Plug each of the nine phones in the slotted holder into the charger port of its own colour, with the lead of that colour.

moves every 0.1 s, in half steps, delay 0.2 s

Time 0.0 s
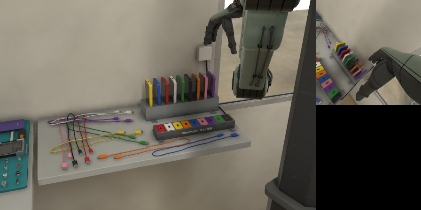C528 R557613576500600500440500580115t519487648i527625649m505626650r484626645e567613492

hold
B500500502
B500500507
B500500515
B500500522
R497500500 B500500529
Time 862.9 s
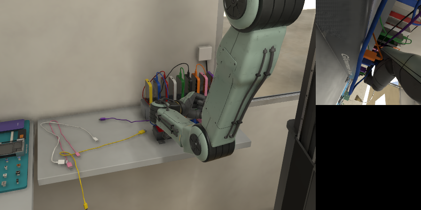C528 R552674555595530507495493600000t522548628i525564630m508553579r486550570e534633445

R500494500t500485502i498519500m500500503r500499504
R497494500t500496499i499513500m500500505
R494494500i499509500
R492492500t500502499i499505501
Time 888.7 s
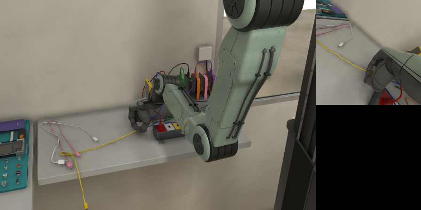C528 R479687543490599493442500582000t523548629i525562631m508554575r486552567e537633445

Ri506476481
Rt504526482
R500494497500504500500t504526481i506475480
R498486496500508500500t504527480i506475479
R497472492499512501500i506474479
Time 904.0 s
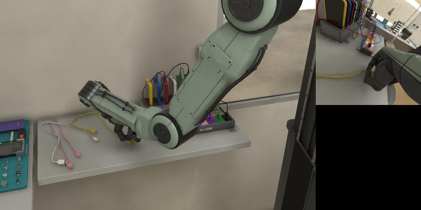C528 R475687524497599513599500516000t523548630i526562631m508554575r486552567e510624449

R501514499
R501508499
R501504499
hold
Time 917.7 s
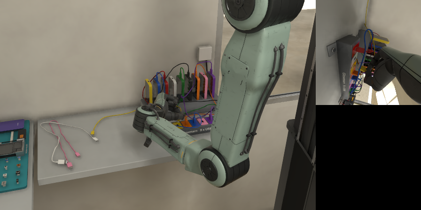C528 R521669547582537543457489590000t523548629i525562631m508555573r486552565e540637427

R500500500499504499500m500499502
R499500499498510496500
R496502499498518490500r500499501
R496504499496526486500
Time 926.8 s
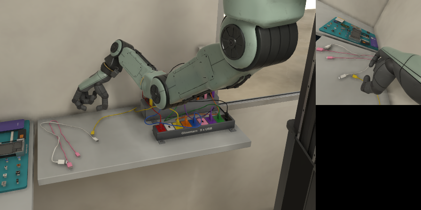C528 R435670551499599488400500507020t522529629i523584630m508552590r486548579e508618486

R500538500e501542499
R500532500e500542500
R501522499e500534500
hold
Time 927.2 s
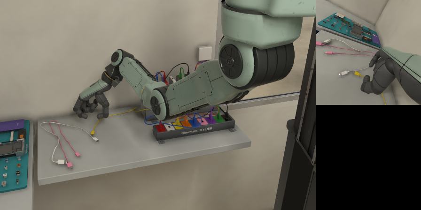C528 R435680551499599488400500507020t522529629i523584630m508552590r486548579e508627487

hold
hold
hold
R499504499
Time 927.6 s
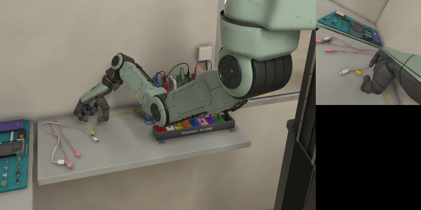C528 R435682551499599488400500507020t522529629i523584630m508552590r486548579e508632486

R499514499t500504500i501496500
R498528496t500505500i501495500
R498538493i501495500
R498542493501498501500i500495500
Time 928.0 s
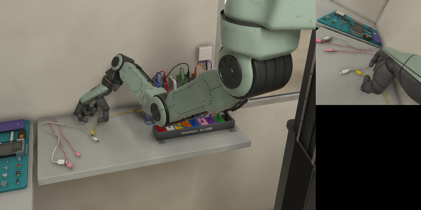C528 R435684551499599488400500507019t522529629i523583630m508552590r486548579e508632486

R500532494i500495500
R500518497t500502500
R500508500t500503500
Rt500504500
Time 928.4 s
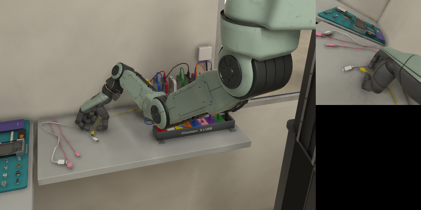C528 R435692550499599488400500506011t522534629i523576631m508552590r486548579e508633485

Rt500500501
Rt500506498i501492497m500500498r500500499
Rt501514493i503484492m500499496r500500496
Rt503524487i505476486
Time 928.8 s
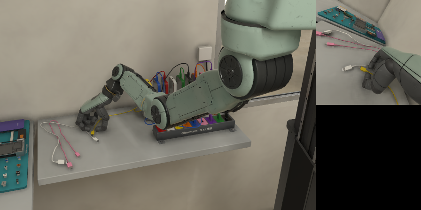C528 R434692550499599488400499506007t523537628i524574630m508552590r486548579e508633485

Rt504525486i505478486m500500496r500500496
Rt503521489i504482490m500500496r500500497
Rt503519490i504483491m500500496r500500497
Rt504522487i505479487m500500496r500501497
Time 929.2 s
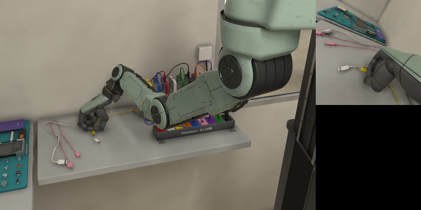C528 R434693550499599488400500506000t523548624i526562625m508551586r486548575e508633485

Rt504524485i505478485m500500496r500501497
Rt504525484i505477484m500500496r500501497
Rm500500497r500501497
Rt504526483i505476483m500501497
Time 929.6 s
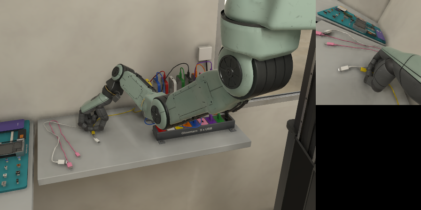C528 R434692550499599488400499506000t523549626i526561627m508552580r486549571e508633485

R501504499r500501498
R501498499t505526482m500502499r500502498
R501488499t505527481i506475481m500502499
R500476500
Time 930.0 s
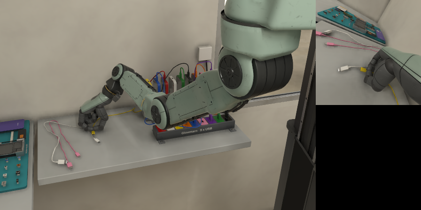C528 R434692550499599488400499506000t523549627i526561629m508553577r486550568e508633485

R500470500t504525483i505477483
R500478500t505528480i506474480
hold
Rt504523485i505481486r500500501
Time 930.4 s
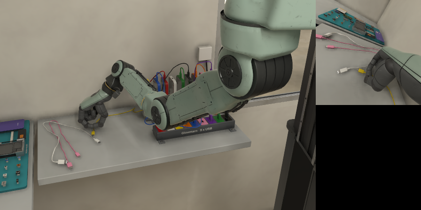C528 R435688550499599488400500506000t523549628i526561629m508554576r486552567e508633485

Rt503518489i503485490m500499502r500499502
Rm500499503r500499503
Ri504486490m500500499r500500499
Rt502516490i503488491m500501497r500501497
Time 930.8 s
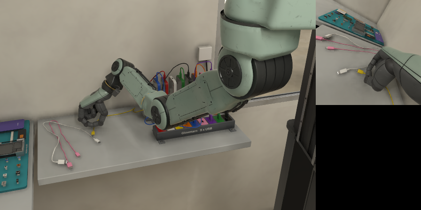C528 R435687550499599488400500506000t522549628i526560630m508554577r486552568e508633485

Rt502512492i503491493r500501497
Rt502511492i503492493m500501497r500501497
Rt501509494i502494495r500501497
R501500499500504500500t501505495i502497497m500500499r500500499
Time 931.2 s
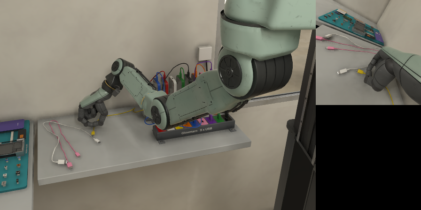C528 R435687550499599488400500506000t522549628i526561629m508555574r486552566e508633485

R503500497500512500500t500497498i500505500m500499506r500498506
R501500496500510500500t499488500i498514502m500498512r500497512
R501500496500504500500t499485502i497517503m499498514r500497513
Rt500489502i498512502r500498509
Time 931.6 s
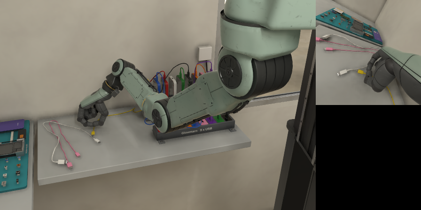C528 R435687549498599488401500511000t522547626i527564628m508554576r486551568e509635484

Rt500496502i499504501m500500506r500499505
Ri500499500m500500503r500500502
R500500500t500502501i500498500
Ri500498500
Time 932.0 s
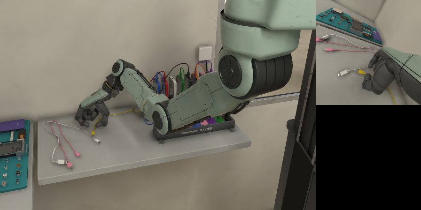C528 R435687549498599488401500512011t522535628i524578631m508553589r487548579e509636483

hold
Rt501501500i500499500
R500504500
R500510500t500501500
R499518501t500501500i500499500
R500524503t500501500
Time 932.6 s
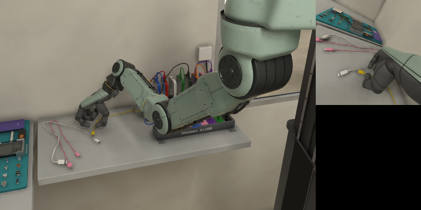C528 R435687549498599488401500512008t522537629i524576631m508552590r487548580e509636483

R500520500i499499500
R501514499
hold
R501504499i500499500
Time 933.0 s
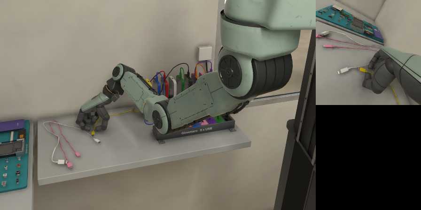C528 R435691549498599488401500512006t522538629i524575631m508552590r487548580e509636483

R500504500499500499500t501502498i501496498m500500498r500500498
Rt500505497i501493497m500499496r500500496
Rt500506497i501493497
Rt500504499i500497499m500500496r500500496
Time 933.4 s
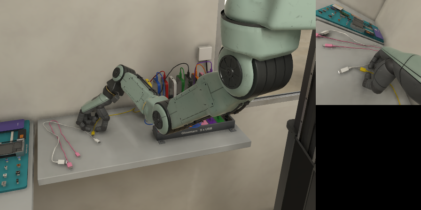C528 R435692549498599488401500512005t522539628i524574630m508552589r487549579e509636483

Rt500496503i499503503m500501503r500500503
Rt500498503i500501503r500500504
Rt500502502i500498502
hold
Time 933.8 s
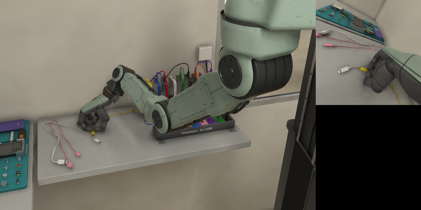C528 R435693549499599487401500512000t523544626i525569628m508552585r487548575e509636483

Rt500505501i500496501
Rt499504501i500496501
Ri500496501
Rt500504500i501495500
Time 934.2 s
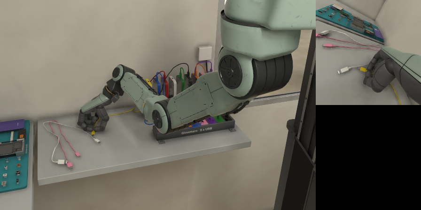C528 R435692549498599488401500512000t523546628i525567630m508552589r487549580e509636483

Rt500504500i501495499
R501506499t500505499i501494498
Rt500507495i501492495r500500499
Rt503519488i504481487m500500497r500500497
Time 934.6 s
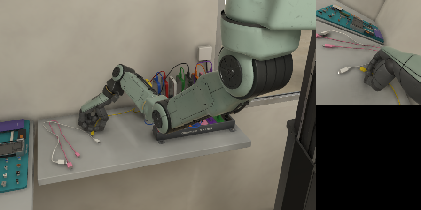C528 R435692549498599488401500512000t523548630i525564632m508552589r487549580e509636483

Rt505528479i507473478m500500496r500500496
Rt505530478i507472477
Rm500500496r500500497
Rm500500496r500500497
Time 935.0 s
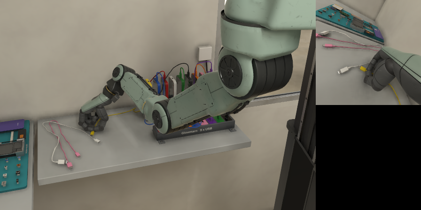C528 R435692549498599488401500512000t523549629i525563631m508553587r487549577e509636483

Rr500500497
Rm500500496r500501497
Rm500500496r500501497
Rr500501497
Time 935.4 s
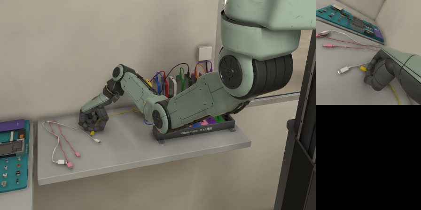C528 R435692549498599488401500512000t523549629i525563631m508553582r487549573e509636483

Rm500500497r500501497
R499500499m500501497
R499492499r500501498
R499480499r500502498
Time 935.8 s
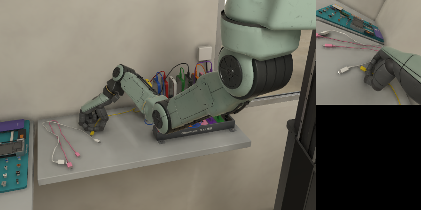C528 R435692549498599488401500512000t523549629i525563631m508553578r486550570e509636483

R500470500
R501474499t504526482i506475481m500501499
Rt503522485i505478484m500501497r500501498
R500498500t502519488i504482488
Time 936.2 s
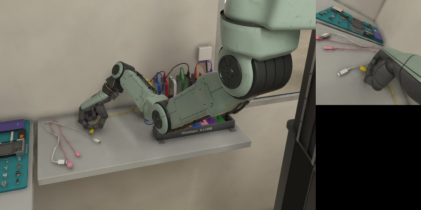C528 R435688549499599488401500512000t523549629i525563631m508554576r486552567e509636483

Rt501515491i503485491
Rm500500501r499500500
Rt502515491i503485490r500500501
Rm500500502
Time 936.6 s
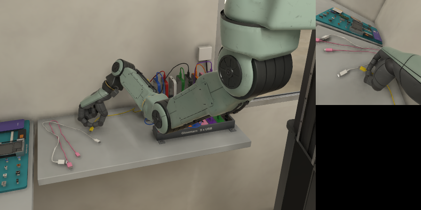C528 R435687549499599488401500512000t523549629i525563631m508555573r486553566e509636483

hold
Rr500499501
R500498500
R503488500504504498500
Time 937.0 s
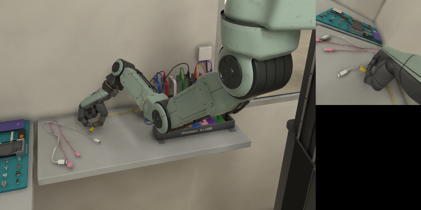C528 R435687549499599488401500512000t523549630i525563632m508555575r486553566e509636483

R504476501510508495500
R513460503515512489500t502517490i503484489m500499501
R523444507520516486500t503520487i504481486
R533428514529522483500t503523485i505479484
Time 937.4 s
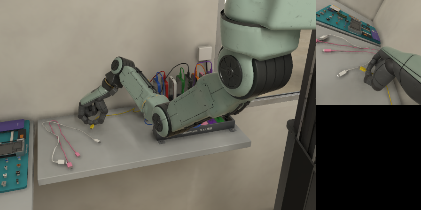C528 R436683550501600493401502516000t523549630i525563632m508555575r486552567e509638482

R542420519533526478500t504526481i506475480
R552412525537528477500t505529478i507473477
R563410532540530474500t505530477i507472476
R570408538542532473500
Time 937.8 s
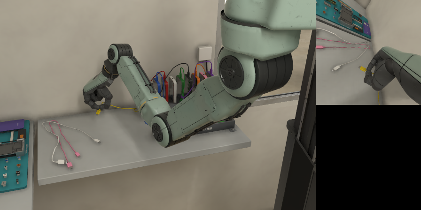C528 R445666554515598514407509535000t523549629i525563631m508554576r486552567e509642476

R570410541542534473500
R572414545542534471500
R572414548542534471500
R572428548544534472500
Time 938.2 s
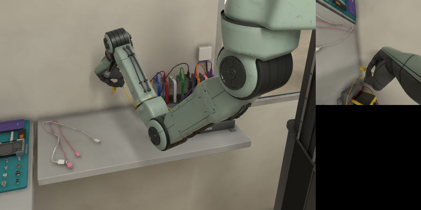C528 R461646564539585536421510560000t523549629i525563631m508554576r486552567e507643473

R574444550545534470500
R574472547542532471500
R566496543538528475500
R553522534533522478500
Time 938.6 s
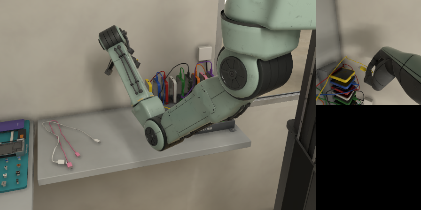C528 R479630575565561546441502581000t523549629i525563631m508554576r486552567e504643472

R541538526526518483500
R527542518519512488500
R515538510511506491500
R507528504t505529478i507472477
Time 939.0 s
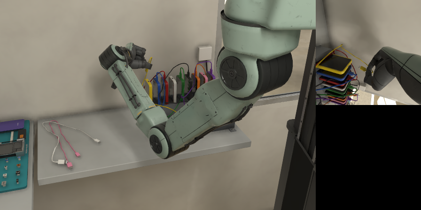C528 R491635582579541545455490589000t523549629i525563631m508554576r486552567e507647469

R501516501t504526481i506475480m500501499r500501499
R500506500500500500500t503522485i505478484m500501497r500501498
Rt502518488i504482487
Rt502515491i504485490
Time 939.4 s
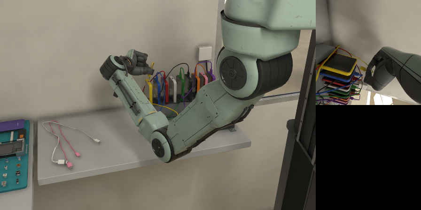C528 R492640583581537545456489589000t523549629i525563631m508554575r486552567e509649467

Ri503485490m500500501r500500501
hold
Rm500500502
hold
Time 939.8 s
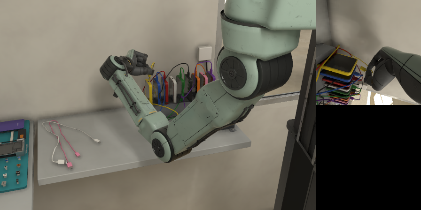C528 R492640583581537545456489589000t523549630i525563632m508555574r486552566e509649467

hold
R499500499498506496500
R496500499497514492500r500499501
R492500500494524489500
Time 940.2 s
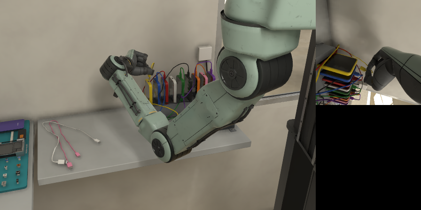C528 R492640583582537544456489589000t523549630i525563632m508555575r486552567e509649467

R492502500492530485500
R492502500492530485500t502519488i503482487m500499501
R493502499494528486500t503521486i504479485
R496498499494524489500t503524483i505477482
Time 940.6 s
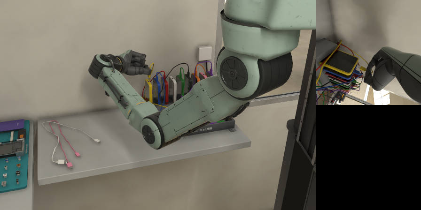C528 R491640582592530526473497596000t523549630i526563632m508555575r486552567e502641472

R496498499494520492500t504526481i506475480
R497500500497512495500t505529478i507473477
Rt505530477i507472476
Rt505528479i507473478m500500499
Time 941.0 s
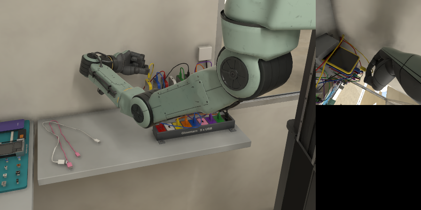C528 R490640581597523509491503600000t523549630i525563631m508554576r486552567e494628480

Rt504525482i506476481m500501498r500501498
Rt503521486i505479485m500501497r500501497
Rt502517489i504483488
Rt502515490i504485490r500501500
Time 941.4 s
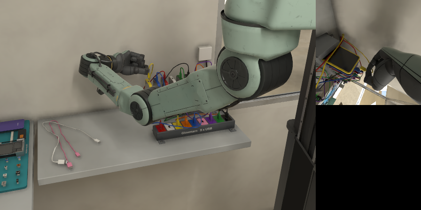C528 R490640581597523508491503600000t523549630i525563631m508554575r486552566e493626481

Rm500500501r500500501
R500504500499502499500m500500502r500500502
R501512501497504497500
R501512501497504497500
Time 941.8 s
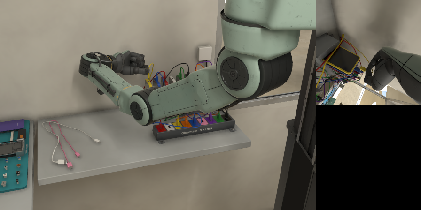C528 R490640581597523508491503600000t523549630i525563632m508555573r486552566e493626481

R500510500
R500508500
R500508500
R500508500
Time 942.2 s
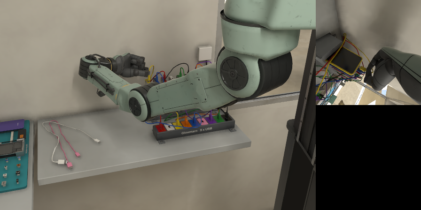C528 R491642581598521505494505600000t523549630i525563632m508555575r486552567e492624482

R500512500t502519488i504482487m500499501
Rt503521486i505480485
Rt504524483i506477482
Rt504527481i506475480
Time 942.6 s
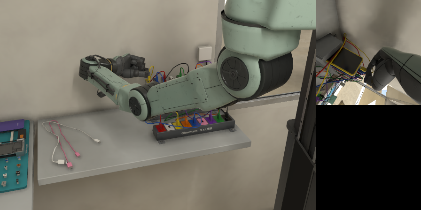C528 R491643581598521505494505600000t523549630i525563632m508554575r486552567e492623482

Rt505529478i507473477
R500510500t505530477i507472476
hold
hold
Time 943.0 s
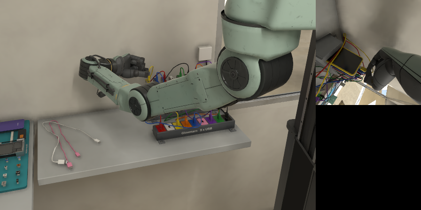C528 R491643581598521505493505600000t523549629i525563631m508554576r486552567e492623482

hold
R500502500
R500494500500500500500
R501490501
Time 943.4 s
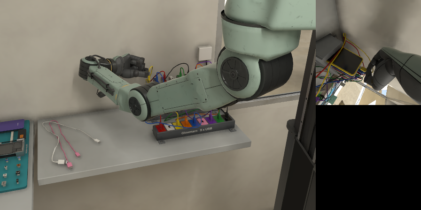C528 R490643581598521505493505600000t523549629i525563632m508554576r486552567e492623482

R503486500
R503488500t504527480i506474479m500501499
R503492500499498499500t503523484i505477483m500501498r500501498
Rt502519487i504481486m500501497
